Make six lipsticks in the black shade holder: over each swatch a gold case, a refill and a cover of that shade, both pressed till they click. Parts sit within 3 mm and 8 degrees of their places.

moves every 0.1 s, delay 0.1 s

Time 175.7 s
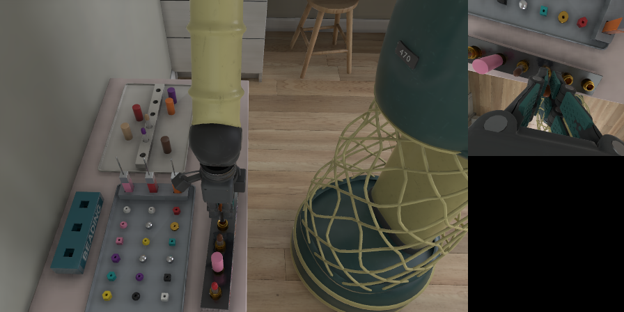C552 R494672349500600500508500600007e504512410

R498507500
R499508500
R500507500
R501508500
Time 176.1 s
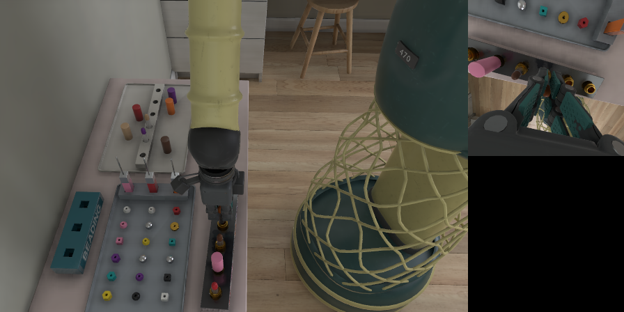C552 R494674349500600500508500600007e503514409

R501510500
R501512500
R501510500e498507494
R501508500e498506496
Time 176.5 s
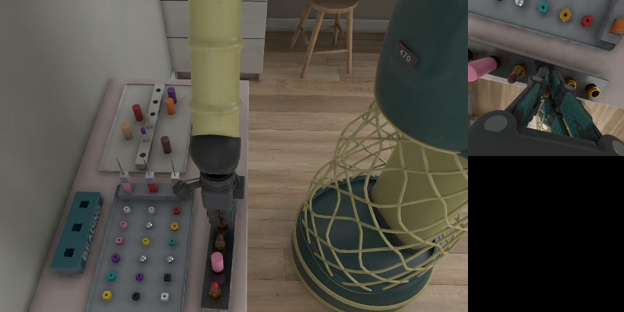C552 R494679349500600500508500600007e503517406

R500507500e499505496
R499505500e500503497
R500503500e500502498
R500503500500500501500e500502498
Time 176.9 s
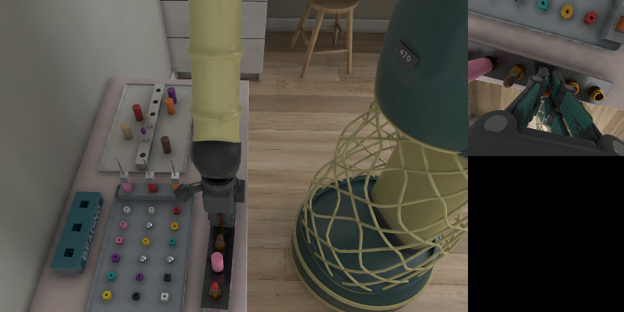C552 R494681349501600500508500600007e502518405

Re501502497
R499503500
hold
hold
